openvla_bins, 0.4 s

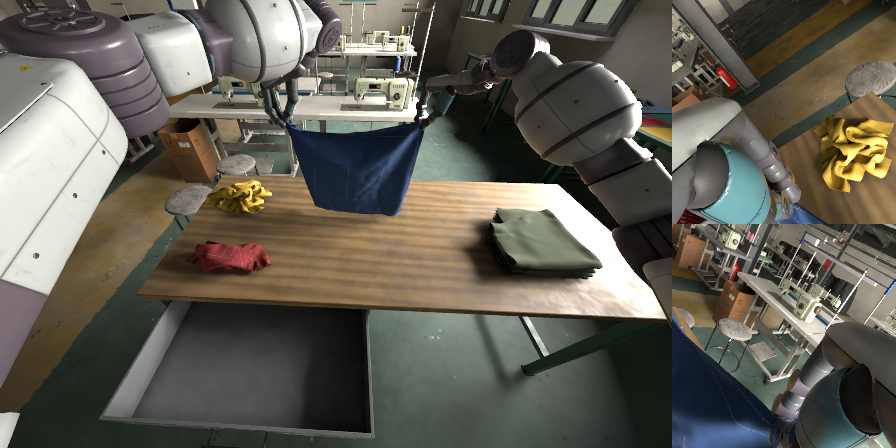R 264 -313 691, -22 56 80, -54 -75 38, 0, tips 21 49 153, 31 63 155, 8 60 154. L -157 -324 691, -2 70 71, 100 4 -2, 0, tips 18 -57 151, 30 -66 155, 3 -63 156. Base. Head 0 45. Camera 1471, 0 -71 -71

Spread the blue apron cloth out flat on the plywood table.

132 133 148 138 118 127 0 128 128 128 128 128 128 128 128 128 127 133 150 128 128 128 0 128 128 128 128 128 128 128 128 128 128 128 128 128 128
